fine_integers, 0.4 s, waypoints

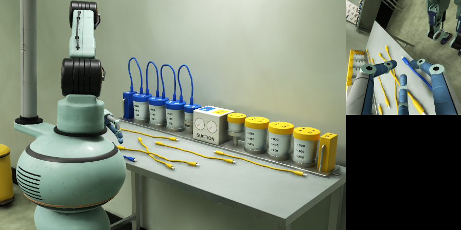R 269 155 77, -1 -81 -58, 0 58 -81, 34, tips 0 -25 146, 22 13 146, -22 13 146. Base. Camera -935 -1176 676, 73 63 -27, 66 -75 0
26891,15454,7715,5,-27861,14295,3409,0,-2496,14626,2165,1266,14608,-2174,1252,14624,0,0,0

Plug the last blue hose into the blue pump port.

26943,15485,7666,11,-27855,14293,3458,0,-2526,14603,2227,1294,14578,-2255,1289,14592,-1567,-2918,12
